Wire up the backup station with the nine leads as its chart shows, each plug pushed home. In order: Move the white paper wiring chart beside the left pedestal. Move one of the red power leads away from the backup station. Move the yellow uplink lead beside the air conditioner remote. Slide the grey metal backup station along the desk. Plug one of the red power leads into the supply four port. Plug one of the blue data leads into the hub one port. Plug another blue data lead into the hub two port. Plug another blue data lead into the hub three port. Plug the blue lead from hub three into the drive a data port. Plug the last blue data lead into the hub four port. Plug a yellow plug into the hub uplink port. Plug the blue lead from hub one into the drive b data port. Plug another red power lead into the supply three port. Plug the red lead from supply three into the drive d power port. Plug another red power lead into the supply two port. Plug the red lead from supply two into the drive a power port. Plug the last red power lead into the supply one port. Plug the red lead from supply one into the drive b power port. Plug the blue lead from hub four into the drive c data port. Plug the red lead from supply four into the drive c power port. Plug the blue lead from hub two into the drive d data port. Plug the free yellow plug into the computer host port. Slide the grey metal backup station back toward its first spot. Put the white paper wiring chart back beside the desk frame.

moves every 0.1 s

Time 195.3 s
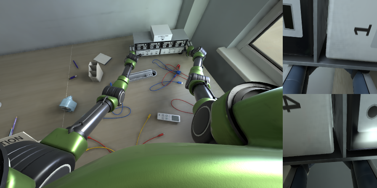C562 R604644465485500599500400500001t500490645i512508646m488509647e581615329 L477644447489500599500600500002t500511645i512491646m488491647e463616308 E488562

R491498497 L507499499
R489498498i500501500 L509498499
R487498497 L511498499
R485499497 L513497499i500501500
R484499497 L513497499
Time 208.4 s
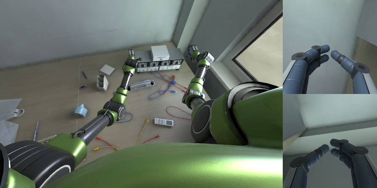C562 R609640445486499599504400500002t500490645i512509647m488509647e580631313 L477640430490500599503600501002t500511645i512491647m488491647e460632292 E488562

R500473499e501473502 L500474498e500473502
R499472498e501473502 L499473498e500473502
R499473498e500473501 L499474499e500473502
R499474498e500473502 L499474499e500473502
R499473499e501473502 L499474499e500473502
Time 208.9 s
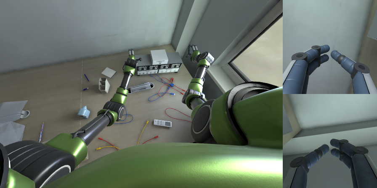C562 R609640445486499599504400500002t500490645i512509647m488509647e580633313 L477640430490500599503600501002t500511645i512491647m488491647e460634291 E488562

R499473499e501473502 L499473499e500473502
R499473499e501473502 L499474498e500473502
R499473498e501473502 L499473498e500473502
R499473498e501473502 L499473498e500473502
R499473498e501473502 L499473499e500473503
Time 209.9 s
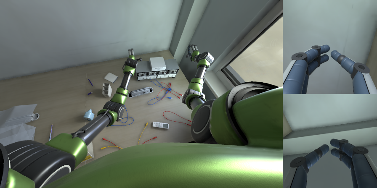C562 R609641445486499599504400500002t500490645i512509647m488509647e579633312 L477640430490500599503600501002t500511645i512491647m488491647e460634291 E488562

R499482498e500477502 L499483498e500476502
R499487498e501483502 L499487499e500483502
R499491499 L499492499
R499495499
hold
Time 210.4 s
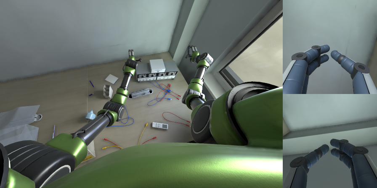C562 R609642445486499599504400500002t500490645i512509647m488509647e579633312 L477642430490500599503600500002t500511645i512491647m488491647e460634291 E488562

hold
hold
hold
Lt500509503i500491503m500491503
Lt500529506i500470506m500470506
Lt500547504i500456505m500453504
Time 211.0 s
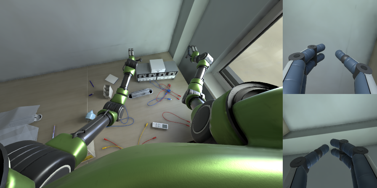C562 R609642445486499599504400500002t500490645i512509647m488509647e579633312 L477642430490500599503600501037t500528650i512474652m488474652e460634291 E488562

Lt500554497i500453499m500452499
Li500461494m500461494
Lt500521495i500475494m500476494
Lm500488496
Lt500503499
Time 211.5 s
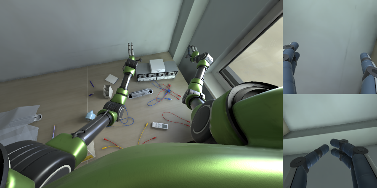C562 R609642445486499599504400500002t500490645i512509647m488509647e579633312 L477642430490500599503600501126t500575646i512427647m488427647e460634291 E488562

hold
Rt500491504i500509503m500509503
Rt500471506i500530506m500530506
Rt500453504i500544505m500547504
Rt500447497i500547499m500548499
Rt500461494i500539494m500539494
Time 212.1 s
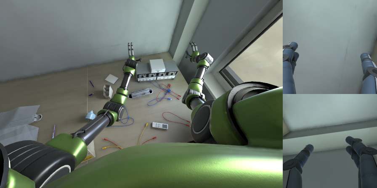C562 R609642445486499599504400500087t500446651i512549653m488551653e579633312 L477642430490500599503600501126t500575646i512426647m488426647e460634291 E488562

Ri500525494m500523494
Ri500513496m500512496
hold
R499497497500500499500t500503499i500497499m500498499 L497498497t500496500i500504500m500504500
R499489487503499493500t500511500i500488500m500489500 L486493491501503504500t500488500i500512500m500512500
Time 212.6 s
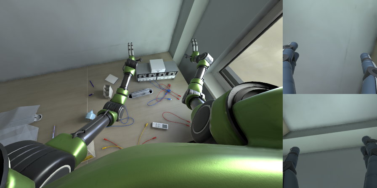C562 R609642445486499599504400500126t500426646i512573647m488573647e579633312 L477642430490500599503600501126t500574646i512427647m488427647e460634291 E488562

R499479476507498485500t500512500m500489500 L472487483503505509500m500512500
R494468464511496477500t500511500i500490500m500489500 L458480474505508514500t500490499i500510499m500511499
R488460457513495471500t500511499i500490499m500490499 L450476466506509517500t500490499i500510499m500511499
R481456453513495467500t500511499i500490499m500489499 L445474459506509519500t500489500i500510500m500511500
R476455452513495464500t500511500i500489500m500489500 L443473454507508521500t500488500i500511500m500512500
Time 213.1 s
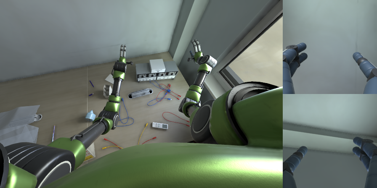C562 R606628430478491597470406484092t500445645i512554647m488554646e574642300 L460633419502493600482598507094t500557645i512445647m488446646e450643279 E488562

R472455453513495463500t500512497i500488498m500488498 L443473452507507522500t500488499i500512498m500513496
R470456453513496462500t500513492i500488494m500487493 L444472450508506522500t500488495i500511495m500512492
R469457453513498462500t500513487i500488489m500487488 L445472449507505523500t500488489i500512488m500514485
R468457452513499462500t500513487i500487486m500488486 L446472448507503524500t500487485i500513486m500512488
R468457452513501462500t500512492i500489490m500489491 L445472448507501525500t500488489i500511489m500511492
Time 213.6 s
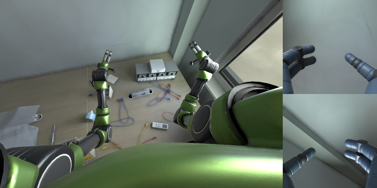C562 R593609409467489594424444467053t500465634i512535636m488534635e566651285 L435621396516487598450585519053t500537636i512465636m488468633e442651261 E488562

R470458451513502462500t500511496i500489494m500490495 L445472448507499525500t500489494i500511495m500510498
R473459451513504464500t500509498i500491498m500490498 L445472448507497525500t500490498i500510498m500506499
R476460452513505467500t500506499i500494499m500494499 L446472449506495526500t500494499i500506499m500505499
R481464457512506472500t500504500i500495500m500495500 L446472450505493526500t500495500i500505500m500504500
R485470464510506478500t500504498i500498499m500498499 L445472451505491527500t500496498i500502499m500504499
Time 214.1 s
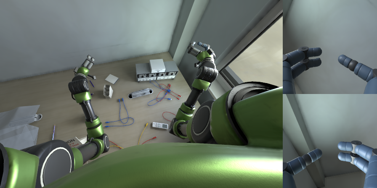C562 R582591388467489594406498467028t500477629i512522630m488522630e558654271 L411609373517485597420556523029t500524630i512477630m488478630e440654247 E488562

R491481477507504486500t500501500i500498500m500498500 L445472451504490527500t500498500i500502500m500502500
L445472452503488526500t500496498i500503499m500503499
L445471453502486526500t500501500i500500501m500500501
L446472453501485525500t500501501i500500501
L448472454501484524500t500501501
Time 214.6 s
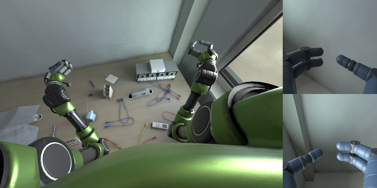C562 R580586382469487594405512471025t500478629i512521630m488520630e556655268 L386596352505487599402518508025t500521629i512480631m488480631e439655241 E488562

L451474456500484522500
L458476461500485519500
L466480467500487515500
L479487479500492510500
hold
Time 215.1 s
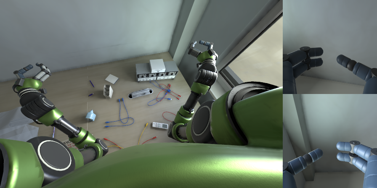C562 R580586383469487594405512470025t500478629i512521630m488520630e557655268 L368587335489488599401490487025t500521629i512479631m488480631e438655240 E488562

hold
hold
hold
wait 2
R500500498
R501501498 L501500499
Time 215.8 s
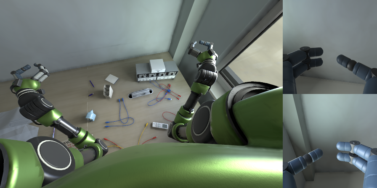C562 R580586382469487594405512470025t500478629i512521630m488520630e556655267 L368586335488487598402489486025t500521629i512479631m488480631e438655240 E488562

hold
L501500498
hold
hold
hold
E508500
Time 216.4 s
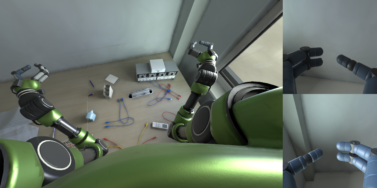C562 R580586382469487594405512471025t500478629i512521630m488520630e556655267 L368586335488487598402489487025t500521629i512479631m488480631e438655240 E488562

E526500
R500499499 E545500
E549500
E535500
hold
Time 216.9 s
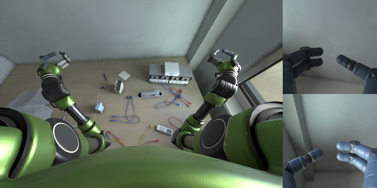C562 R607586364488487598401512490025t500478629i512521630m488520630e562655256 L390586359508487599401489506025t500521629i512479631m488480631e440655252 E499562

hold
hold
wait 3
R499514503494500500500t500495500i500505500m500506500
R499530508486501499500t500486503i500514503m500514503
R500547511479501498500t500485507i500517508m500517508
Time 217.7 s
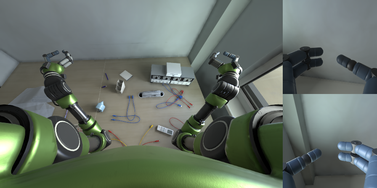C562 R609591364490494599401511491035t500473630i512525631m488525631e562655255 L392586361509487599401489507025t500521629i512479631m488480631e441655253 E500562

R501556513475500498500t500488508
R502565513472499498500
R504569512470498499500t500497502
R505572511469496499500
R506572510469495500500
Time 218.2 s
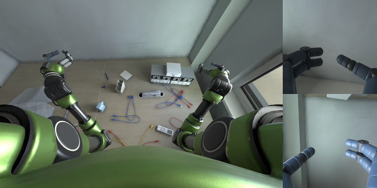C562 R610621370488536592402509484060t500461638i512538638m488538638e563655258 L392586361509487599401489507025t500521629i512479631m488480631e441655253 E500562

R506574510469493500500
R507573509469493501500
R507574509470492502500
R507574509470491503500
R506574510470490504500
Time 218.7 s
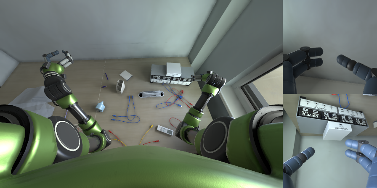C562 R612653374479571567404498472060t500461638i512538638m488538638e569652267 L392586360509487599401489507025t500521629i512479631m488480631e440655253 E500562

R504573510469489504500
R500573510469489504500
R496572509468490503500
R491568507469491501500
R487562505471491500500
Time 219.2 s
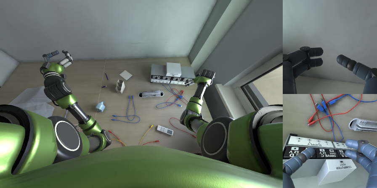C562 R612691378466593517411474462060t500461638i512538638m488538638e576645286 L392586360509487599401489507025t500521629i512479631m488480631e440655253 E500562

R485550501474492499500
R485538498479493498500
R489522497487495497500
hold
hold
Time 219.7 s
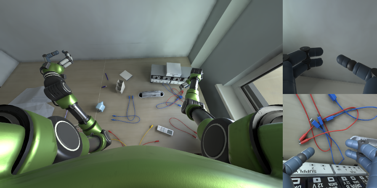C562 R607707377469594486414466462060t500461638i512538638m488538638e577637299 L392586360509487599401489507025t500521629i512479631m488480631e441655252 E500562

hold
hold
hold
hold
R500500500
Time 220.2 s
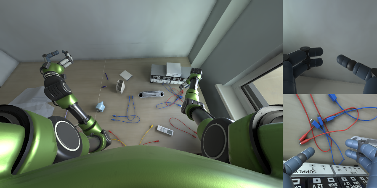C562 R607707378469594487414466462060t500461638i512538638m488538638e577637299 L392586360509487599401489507025t500521629i512479631m488480631e440655253 E500562

hold
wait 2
R500501499 L500502499
R499508499e501507502 L500508499e500508500
R499517499e501515502 L500518499e500517500
R499525499e501522502 L499525499e501524499
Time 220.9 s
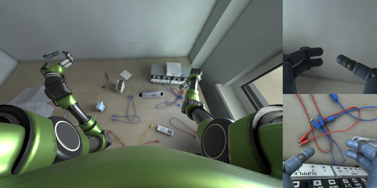C562 R607708378469594487414466462060t500461638i512538638m488538638e577638299 L392587360509487599401489507025t500521629i512479631m488480631e441656252 E500562

R500528500e501523503 L499529499e502525497
R500526500e501523502 L499527499e501525498
R500522499e501524501 L500523498e499525501
R500514498e500522500 L500514498e497521505
Re500513500 Le497512505
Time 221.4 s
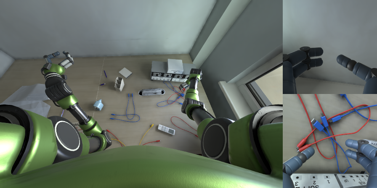C562 R607708378469594487414466462060t500461638i512538638m488538638e577637299 L392588360509487599401489507025t500521629i512479631m488480631e441655252 E500562

hold
hold
hold
hold
R499505499
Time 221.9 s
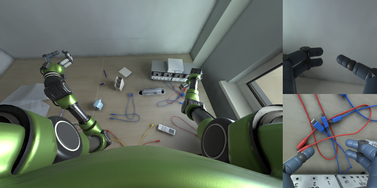C562 R607707378469594487414466462060t500461638i512538638m488538638e577637299 L392587360509487599401489507025t500521629i512479631m488480631e441655253 E500562

R499511499
R499517499
R499520499
R499522499
R499522499500501500500
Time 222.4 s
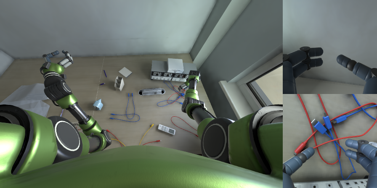C562 R607715378469594486414466462060t500461638i512538638m488538638e578635301 L392587360509487599401489507025t500521629i512479631m488480631e441655253 E500562

R499520498
R499516499
R501510502
R504504505
R506500508
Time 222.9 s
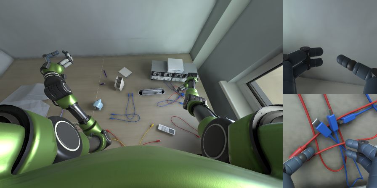C562 R607721379469594486414466463060t500461637i512538638m488538638e580632305 L392587360509487599401489507025t500521629i512479631m488480631e441655253 E500562

R506499507
R507499503
R507499499
R509499495
R510499493
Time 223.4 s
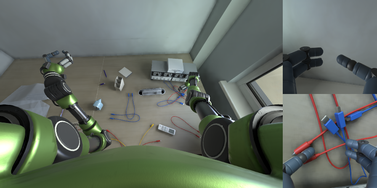C562 R610721380469594487414466463060t500461637i512538638m488538638e582628308 L392587360509487599401489507025t500521629i512479631m488480631e441655252 E500562

R510499493
R510499493
R511499493
R511499493
R510499494
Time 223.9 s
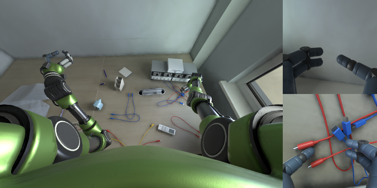C562 R615721378469594487414466463060t500461637i512538638m488538638e584628307 L392587360509487599401489507025t500521629i512479631m488480631e441655253 E500562

R508498495
R505493496
R502486498
R501478499
R500473499
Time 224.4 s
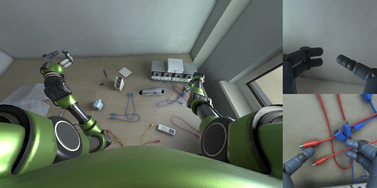C562 R618717377469594487413466463060t500461637i512538638m488538638e584630304 L392587360509487599401489507025t500521629i512479631m488480631e440655253 E500562

R499471498
R499470498
R499473499
R500478499
R499487499
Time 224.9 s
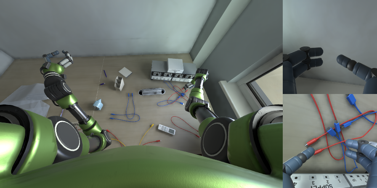C562 R618706377469594487413466463060t500461637i512538638m488538638e583634301 L392587360509487599401489507025t500521629i512479631m488480631e441655253 E500562

R500493499
hold
hold
hold
hold
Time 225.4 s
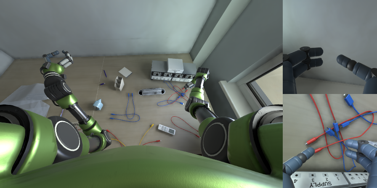C562 R618704377469594487414466463060t500461637i512538638m488538638e583634300 L392587360509487599401489507025t500521629i512479631m488480631e441655253 E500562

hold
hold
hold
hold
hold
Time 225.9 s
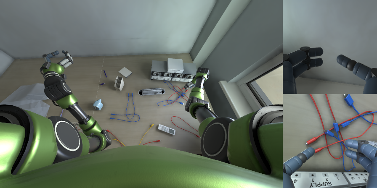C562 R618704377469594487414466463060t500461637i512538638m488538638e583634300 L392587360509487599401489507025t500521629i512479631m488480631e441655253 E500562

hold
hold
hold
hold
R505496494501508499500t500508492i500492492m500492492
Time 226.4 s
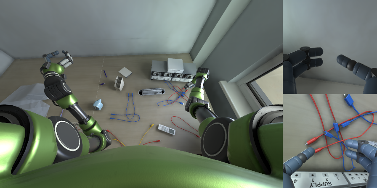C562 R618704377469594487414466463060t500461637i512538638m488538638e583634300 L392587360509487599401489507025t500521629i512479631m488480631e441655253 E500562

R512492489503517498500t500512492i500488492m500488492
R518488484505526497500t500511494i500489494m500489494
R520485481506532496500t500509497i500491498m500491498
R521482479506536495500t500506499
R521480479507539494500t500505500i500495500m500495500
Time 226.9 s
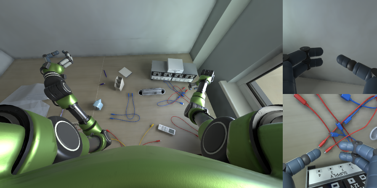C562 R624700372471596503405471492033t500474630i512525631m488524631e582640292 L392587360509487599401489507025t500521629i512479631m488480631e440655253 E500562

R521478479508540494500t500504498i500497499m500497499
R520478479509540493500t500502500i500498500m500498500
R521477479509540493500t500504498i500497499m500497499
R521476479510540493500t500500501i500499500m500500501
R522474478510539493500
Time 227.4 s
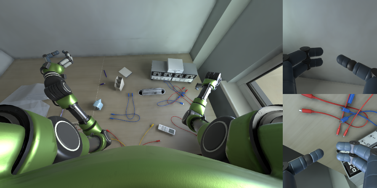C562 R635690363491595530415477548023t500480628i512520630m488520630e579646282 L392587360509487599401489507025t500521629i512479631m488480631e441655253 E500562

R522474477511539493500
R523475477510537493500
R523476477510535493500
R521478479509531494500
R517482481507525494500
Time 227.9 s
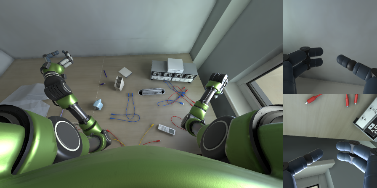C562 R646679354523588541452473584024t500479629i512520630m488521631e577648277 L392587360509487599401489507025t500521629i512479631m488480631e441655253 E500562

R511488488504516496500
hold
R501498498
hold
hold
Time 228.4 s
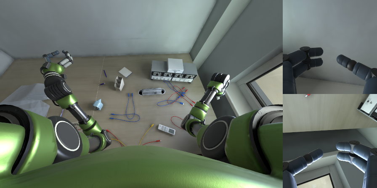C562 R650675350534585540467471590024t500479629i512520630m488521631e577648276 L392587360509487599401489507025t500521629i512479631m488480631e440655253 E500562

B499499504
B498495517
B496489534
B495485549
B494482559
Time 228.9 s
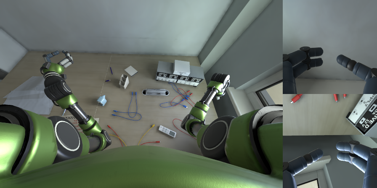C562 R650675350534585540467471590024t500479629i512520630m488521631e578648275 L392587360509487599401489507025t500521629i512479631m488480631e441655255 E500562

B494480563
B494481561
B494484554
B496487542
B498492525
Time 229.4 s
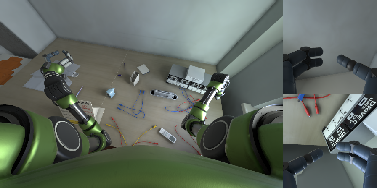C562 R650675350534585540467471590024t500479629i512520630m488521631e577648276 L392586361509487599401489507025t500521629i512479631m488480631e440655254 E500562

hold
hold
hold
hold
hold
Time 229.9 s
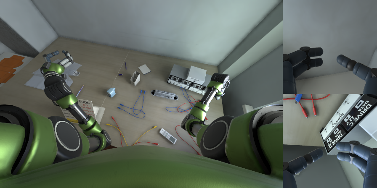C562 R650675350534585540467471590024t500479629i512520630m488521631e578648276 L392587360509487599401489507025t500521629i512479631m488480631e441655253 E500562

hold
hold
hold
hold
R499500499 L499501499
R500506499e500507500 L499507498e500507500
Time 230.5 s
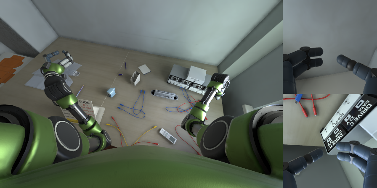C562 R650675350534585540467471590024t500479629i512520630m488521631e577648276 L392587360509487599401489507025t500521629i512479631m488480631e441655253 E500562

R500515499e500515501 L500515498e500515501
R500520499e500522501 L500520499e499522501
R500518499e500520501 L500518499e499521502
R500511499e500513501 L499512499e499513502
hold
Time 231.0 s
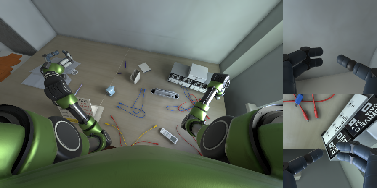C562 R650675350534585540467471590024t500479629i512520630m488521631e577648276 L392587360509487599401489507025t500521629i512479631m488480631e440655253 E500562

hold
R499500499
R499500499
hold
hold
R501509501497500502500 L500499499
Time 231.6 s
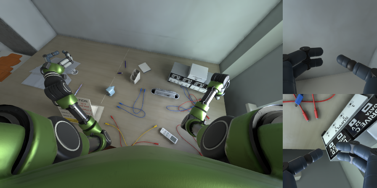C562 R650675350534585540467471590024t500479629i512520630m488521631e577648276 L392587360509487599401489507025t500521629i512479631m488480631e441655253 E500562

R503523504492501506500
R504537505486502510500
R503546505482502513500
R501548502480501514500
R498545500481500514500
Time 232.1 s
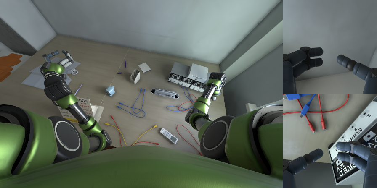C562 R651691352521596520472486595024t500479629i512520630m488521631e584642287 L392587360509487599401489507025t500521629i512479631m488480631e440655253 E500562

R496538498484499512500
R495530498487498510500
R496519498492498507500
hold
R498502498
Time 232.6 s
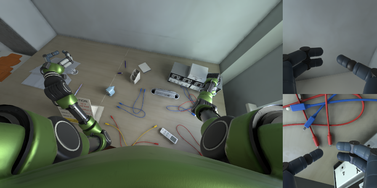C562 R649704351508600503471500596024t500479629i512520630m488521631e591633297 L392587360509487599401489507025t500521629i512479631m488480631e440655253 E500562

hold
R499499499
hold
R500507500
R501518500
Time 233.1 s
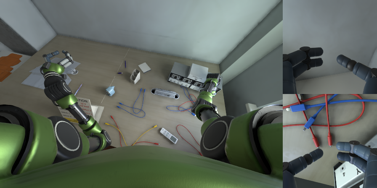C562 R649705351507600503471500596024t500479629i512520630m488521631e591633297 L392587360509487599401489507025t500521629i512479631m488480631e440655253 E500562

R502525500
R502525500500499499500
R501522499
R500518499
R499514499500500500500
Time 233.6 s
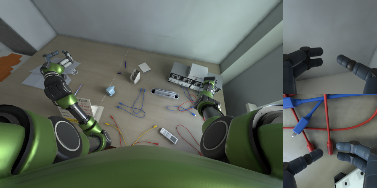C562 R650716351508600502470500596024t500479629i512520630m488521631e594628301 L392587360509487599401489507025t500521629i512479631m488480631e440655253 E500562

R499511499
hold
R499502499
hold
hold
